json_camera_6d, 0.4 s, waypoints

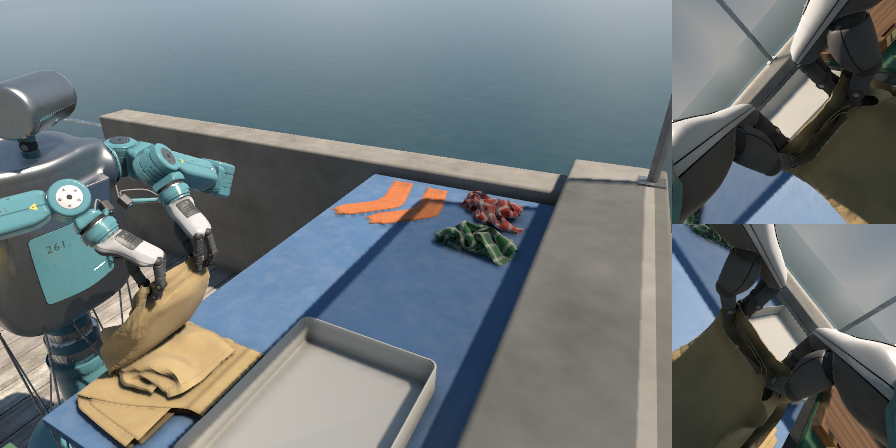R -346 131 905, 6 89 45, 98 3 -20, 0, tips 21 35 125, 21 52 126, 4 46 125. L -286 82 997, 5 90 44, -80 -23 56, 0, tips 14 -36 125, 22 -50 126, 3 -49 125. Base. Camera 752, -3 -89 -46
{"right": {"position": [-0.346, 0.131, 0.905], "rotation": [0.194, -0.453, 0.870, 0.979, 0.033, -0.201], "gripper": 0.000, "thumb": [0.021, 0.035, 0.125], "index": [0.021, 0.052, 0.126], "middle": [0.004, 0.046, 0.125]}, "left": {"position": [-0.286, 0.082, 0.997], "rotation": [-0.601, 0.379, -0.703, -0.797, -0.226, 0.559], "gripper": 0.000, "thumb": [0.014, -0.036, 0.125], "index": [0.022, -0.050, 0.126], "middle": [0.003, -0.049, 0.125]}, "base": [0.000, 0.000, 0.000]}

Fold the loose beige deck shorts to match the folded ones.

{"right": {"position": [-0.335, 0.144, 0.904], "rotation": [0.192, -0.449, 0.873, 0.981, 0.068, -0.181], "gripper": 0.000, "thumb": [0.020, 0.071, 0.107], "index": [0.018, 0.024, 0.111], "middle": [0.005, 0.035, 0.118]}, "left": {"position": [-0.274, 0.094, 0.997], "rotation": [-0.601, 0.383, -0.701, -0.799, -0.260, 0.542], "gripper": 0.000, "thumb": [0.020, -0.075, 0.105], "index": [0.018, -0.025, 0.112], "middle": [0.005, -0.038, 0.119]}, "base": [0.000, 0.000, 0.000]}
